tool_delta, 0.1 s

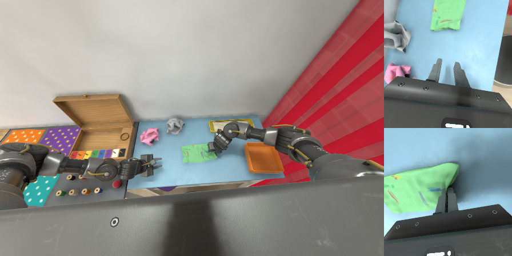R 145 803 341, -8 99 13, 99 6 13, 3. L -193 751 242, 47 79 40, 7 42 -91, 30. Base. Head -5 57. Camera 838, 0 84 54, 100 0 0

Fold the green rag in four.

R503493485499500500498 L500500500500500500500 B500500500 E501500
